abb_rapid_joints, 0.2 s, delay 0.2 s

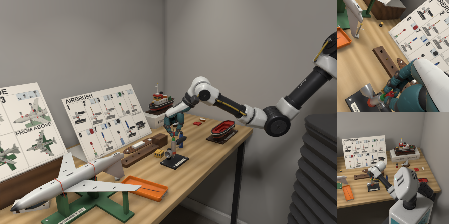R joints 27 10 92 3 -82 11, 569 -312 141, 0 1 -100, 98 -21 0, 2, tips 14 38 124, 24 55 125, 6 55 124, -10 41 57, -22 42 51. Torso joints 399. Base. Camera 641 625 538, -5 -95 -31, -100 5 0
MoveAbsJ [27.1,10.0,91.9,3.1,-82.0,11.2], vmax, fine, tool0;
g_MoveTo 2.1;
Set_thumb [14.4,37.9,124.4];
Set_index [23.7,54.8,125.5];
Set_middle [6.2,55.1,124.5];
Set_ring [-10.2,41.5,56.6];
Set_little [-21.8,42.0,51.1];
Set_torso [399.4];
Set_base [0.0,0.0,0.0];

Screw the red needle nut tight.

MoveAbsJ [35.6,-1.6,73.7,-34.6,-91.4,60.1], vmax, fine, tool0;
g_MoveTo 0.0;
Set_thumb [16.4,50.7,120.4];
Set_index [22.6,48.5,123.7];
Set_middle [6.1,51.2,122.7];
Set_ring [-10.2,43.5,55.6];
Set_little [-21.4,42.0,50.9];
